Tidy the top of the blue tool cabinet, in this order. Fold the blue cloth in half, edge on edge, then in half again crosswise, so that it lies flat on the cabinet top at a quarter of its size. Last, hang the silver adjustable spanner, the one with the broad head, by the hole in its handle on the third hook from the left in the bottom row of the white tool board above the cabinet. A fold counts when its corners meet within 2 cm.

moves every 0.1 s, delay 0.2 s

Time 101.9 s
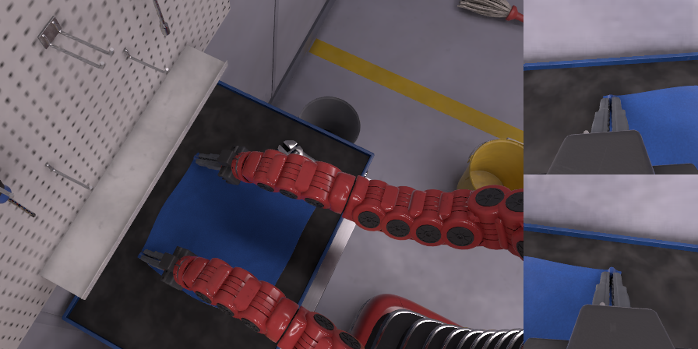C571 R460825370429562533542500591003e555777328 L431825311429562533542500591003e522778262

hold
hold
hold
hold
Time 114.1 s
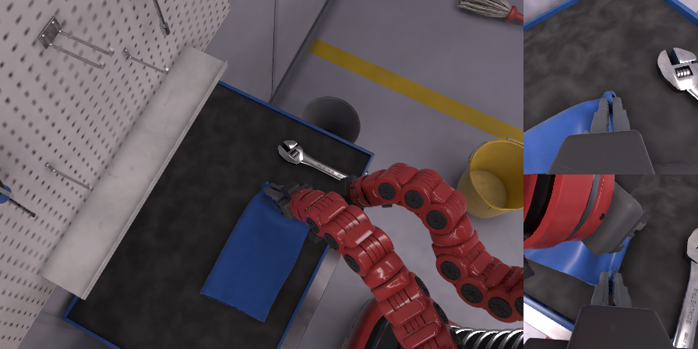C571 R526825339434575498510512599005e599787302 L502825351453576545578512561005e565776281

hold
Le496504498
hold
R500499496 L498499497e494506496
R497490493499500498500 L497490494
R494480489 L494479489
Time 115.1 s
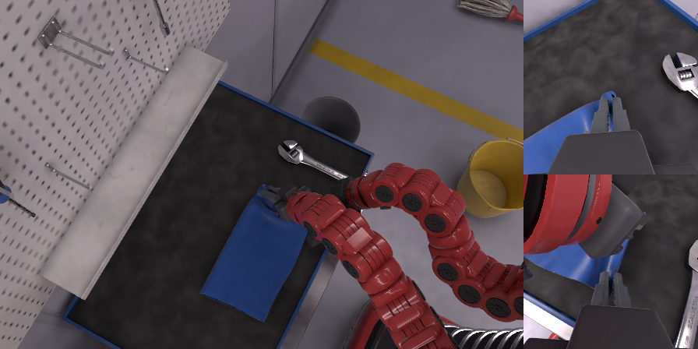C571 R524818335436577498510512599005e597785301 L500818347453576545578512561005e564776279

R480466464504499494500 L480466465508499496500
R479469464504499495500e471480482 L479469464510500495500
R481475470504500497500e470477469 L483475469508500495500
R485479476503500498500e470469451 L487481475506500497500
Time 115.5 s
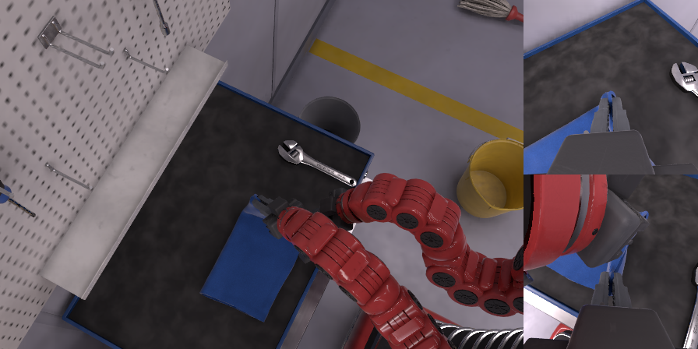C571 R518806324441581500510507599005e590779299 L495805337456574551578504562005e562774274

R492485479503500498500e474464445 L490483481504500498500
R494486479e480467453 L491484481504500498500
R492486475503500497500e485473461 L489483477505500497500
R487487472504500497500e488476464 L485484472506500497500
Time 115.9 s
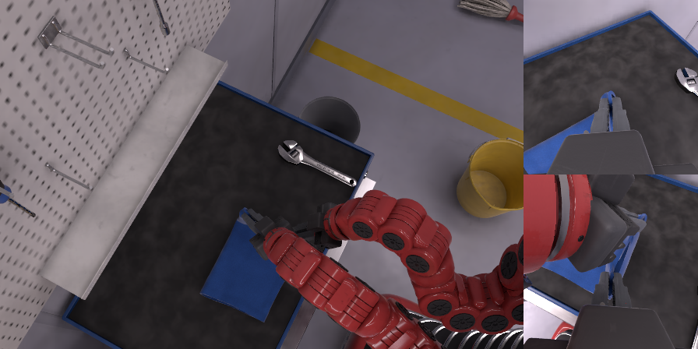C571 R512799316443582503510504599005e580769285 L490799328459572556578497562005e557773268

R484493469505500498500e493478463 L484493470507500496500
R485503468505500499500e502483463 L484503469508500496500
R486514468505499500500e508493469 L485514470508500496500
R486522469505499501500e511507478 L486522470508500496500
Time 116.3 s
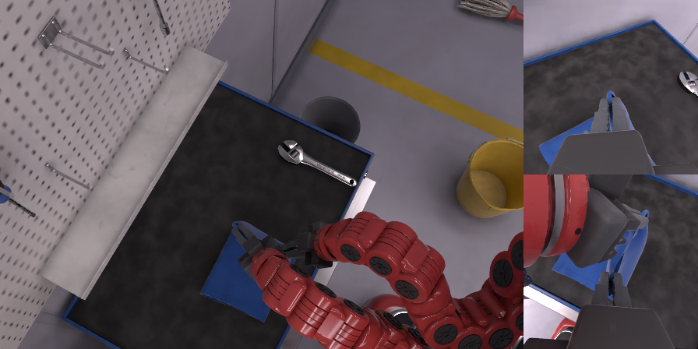C571 R508796306446584506510499599005e575759271 L485795319461569561578489562004e552772263

R487528471505500501500e511517486 L486529472508500495500
R488532473504500501500e511519490 L486532473508500496500
R489534475504500501500 L487532474507500496500
R491533477503500500500 L490531477506500497500
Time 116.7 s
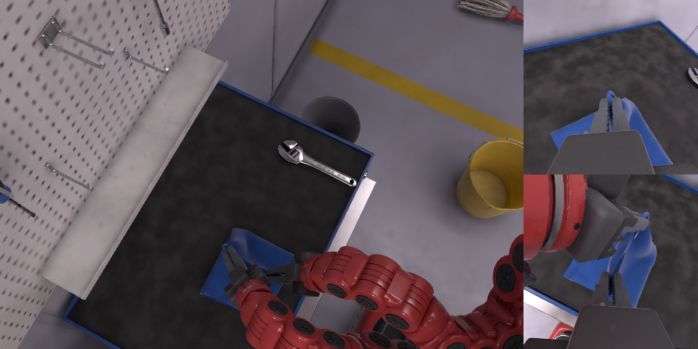C571 R502803295447584511510493599005e578760262 L479804308465565568577479560004e549777254

R493528481 L492525480505499497500
R495521486501500501500 L495520485504500498500
R498513491501499501500 L497511491
L499504496
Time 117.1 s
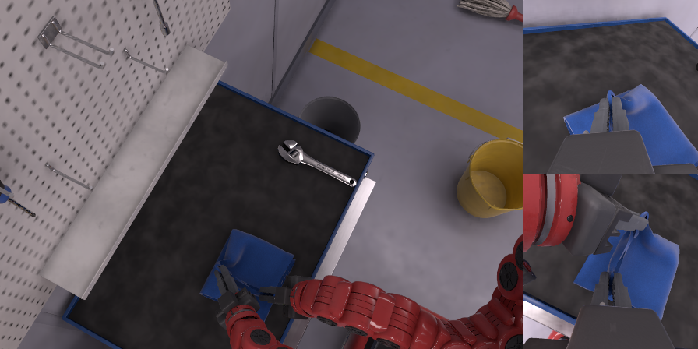C571 R498815287447583515510489599005e581766259 L475815300468560573576471558004e546783244

hold
hold
hold
hold
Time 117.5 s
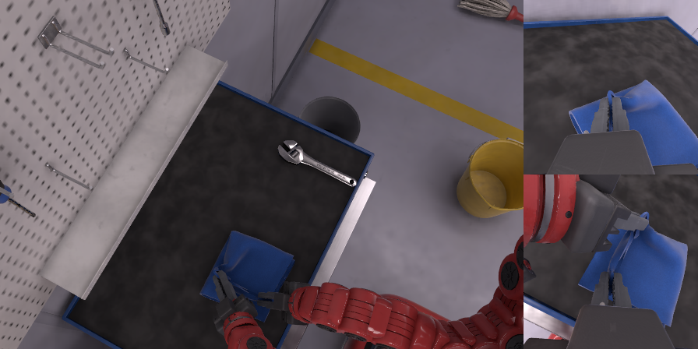C571 R498817286446583515509488599005e581767259 L474817299468560573576470557004e545784243

hold
L500499501
R502498500
hold
L501499501
R502499500
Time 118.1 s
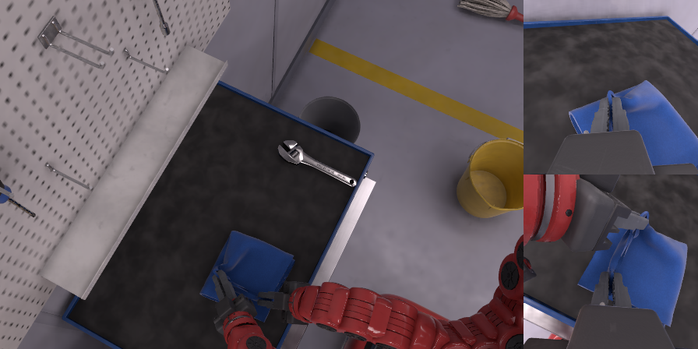C571 R498817286446583515509488599005e581767259 L474817299468560573576470557004e545784243

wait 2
R502499500500500500510 L501499500501500500510
R502499500500500500509
hold
R501498500500500500497
R501498501500500500493
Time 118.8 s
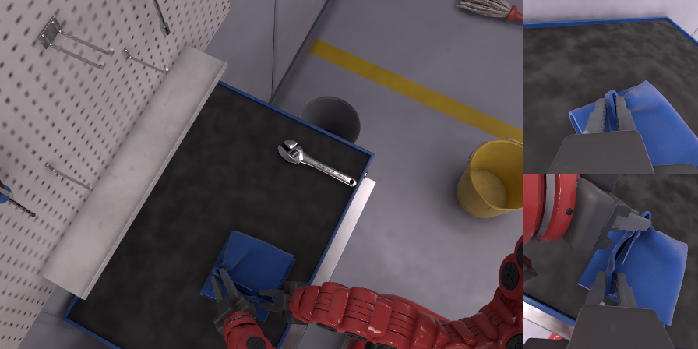C571 R498817286446583515509488599015e581767259 L474817299468559574576470557014e545784243

hold
R501498500500500500521 L501498500500500500514
R501498499 L500497499
R500493496 L499493497
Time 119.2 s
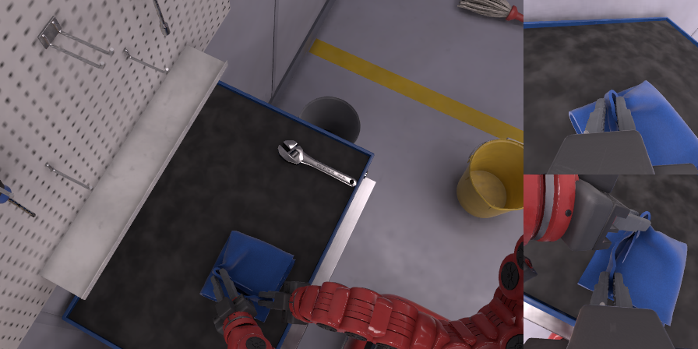C571 R498817286446583515509488599007e581767259 L474817299468559574576470557014e545784243

R498486494 L498486494
R496477492 L495482491496500502492
R496470491 L491483490489500505500
R501472501499501499503 L489491491484500508484
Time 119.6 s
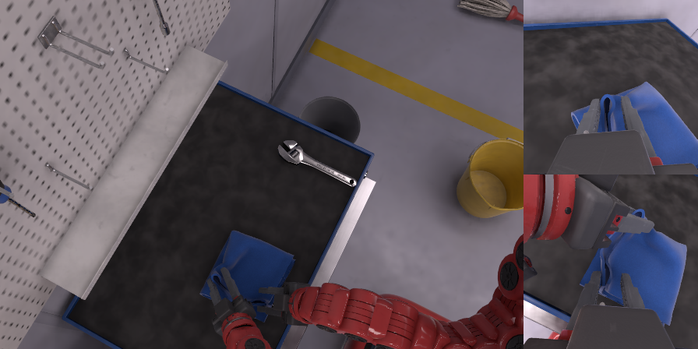C571 R497815285446583515509488599028e581766258 L474815298468559574576470557028e544783242

R510481518498503497500 L490502493482500510500
R519492538497504494500 L493514496483500509500
R526497551497505492500e486495524 L497522499485500509500
R530498561496507491505e482495531 L500525500489500506500
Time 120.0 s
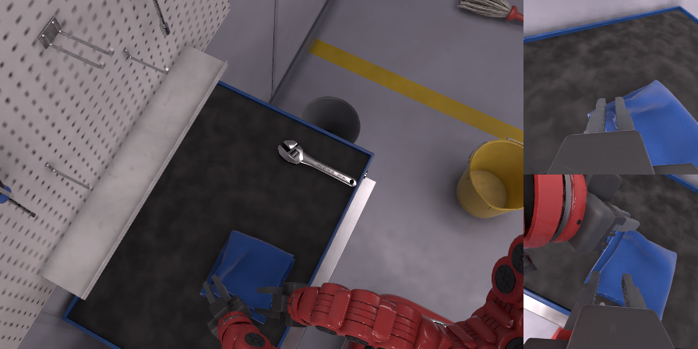C571 R497806285447584515511489599031e578761257 L470812294463568564578485561012e542780243

R533498566495508489500e479488534 L502523500
R534498569495508489500e476482538 L501516499
R534497569495508488500e474482544 L501508500
R534497567494508488504e475486550 L501494500500499501500
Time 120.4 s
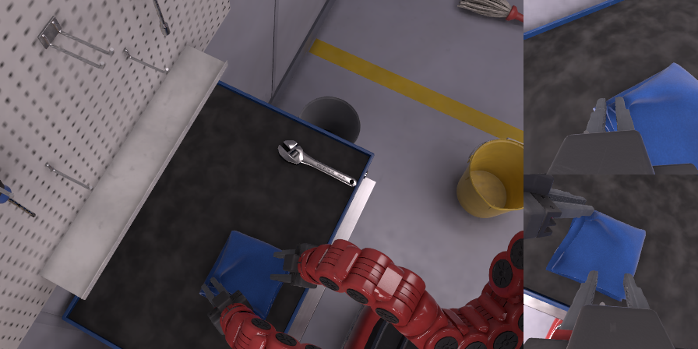C571 R507805305457589514517493598036e574759266 L469820294458573553579500562012e544783245

R532497563494508489500e476486553 L501478500
R530500558494508489500e480490554 L498464490500496500508
R528504554495508489500e484494554 L494455472500490499500
R526509550495508489500e488499555 L489453453500483499516
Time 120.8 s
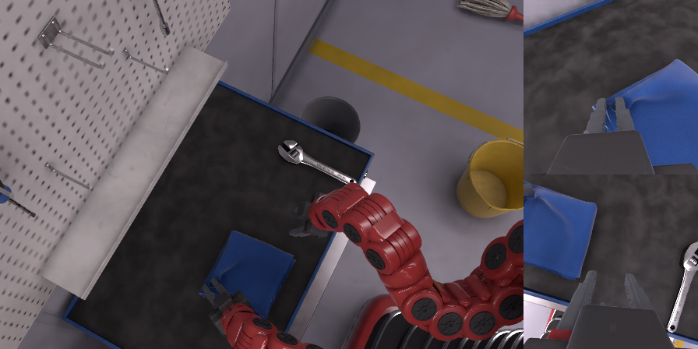C571 R518805328471595511526497597040e565754282 L469820294457573553578501562012e545783245

R525515548494508489500e493503558 L486454443500478499500
R524520546494508489503e497506559 L485462443500478499500
R523523543494508489500e501508557 L487474450500481498500
R520523537495507491500e504509550 L490485458500484498500
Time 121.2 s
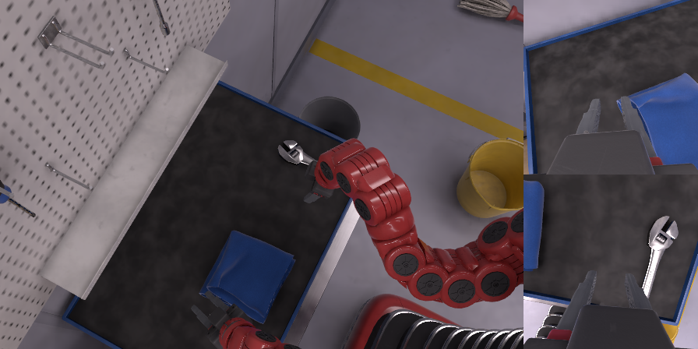C571 R527808347485599507535498594040e561752301 L466804280449573545566501575028e544777244

R517519531496506493500e506505543 L492491467500487499500e497496496
R512512521497504496500e505501531 L495494476500491499500e496498497
R506505510
hold
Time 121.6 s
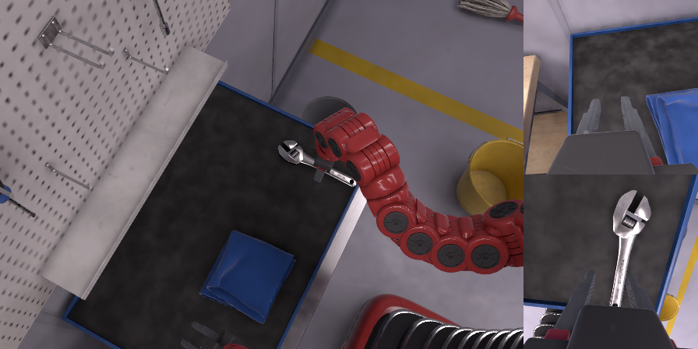C571 R534816362499600501543499590043e561755320 L462797265442574534549499587028e542774241

hold
R501499499500500500500
hold
L507502509499500500495
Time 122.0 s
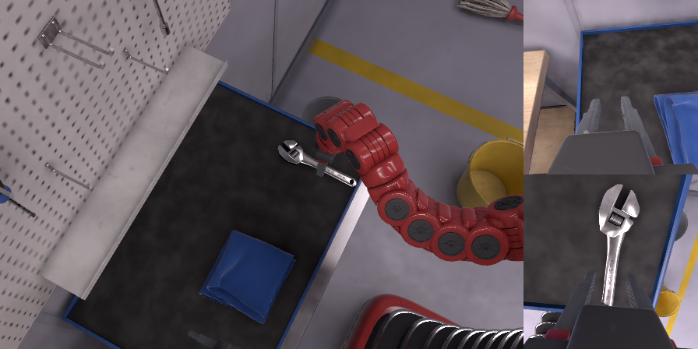C571 R535818364500600500544500590043e562755324 L461797262441574531546499589028e542774240

L518509526
L530516545499500501493
L539522560
L541525562500500501495
